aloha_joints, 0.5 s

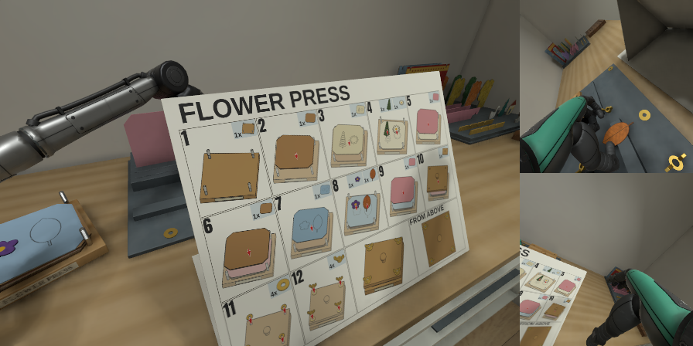R joints 135 84 -55 118 -94 91 -147, 449 -341 338, 43 0 -90, 90 0 43, 96, tips 15 -12 123, 21 106 124, 4 106 125, -13 107 122, -28 104 102. L joints 109 24 -76 61 102 -70 -31, 684 47 53, 1 0 -100, -41 91 -1, 29, tips 16 -16 107, 16 -78 108, 6 -44 74, -10 -40 66, -22 -39 59. Torso joints 111. Base. Head -1 13. Camera 237 -1 320, 86 -1 -52, -1 -100 0
[1.898, 0.424, -1.324, 1.065, 1.779, -1.224, -0.544, 0.31, 0.016, -0.016, 0.107, 0.016, -0.078, 0.108, 0.006, -0.044, 0.074, -0.010, -0.040, 0.066, -0.022, -0.039, 0.059, 2.362, 1.462, -0.966, 2.058, -1.633, 1.597, -2.566, 1.00, 0.015, -0.012, 0.123, 0.021, 0.106, 0.124, 0.004, 0.106, 0.125, -0.013, 0.107, 0.122, -0.028, 0.104, 0.102, 0.111, 0.000, 0.000, 0.000, -0.013, 0.225]

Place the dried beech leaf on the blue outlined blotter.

[1.845, 0.438, -1.362, 1.082, 1.779, -1.156, -0.567, 0.30, 0.016, -0.016, 0.107, 0.015, -0.078, 0.107, 0.006, -0.044, 0.074, -0.010, -0.040, 0.066, -0.021, -0.039, 0.059, 2.359, 1.464, -0.968, 2.060, -1.634, 1.593, -2.565, 1.00, 0.015, -0.012, 0.123, 0.021, 0.106, 0.124, 0.004, 0.106, 0.125, -0.013, 0.107, 0.122, -0.028, 0.104, 0.102, 0.112, 0.000, 0.000, 0.000, -0.013, 0.225]
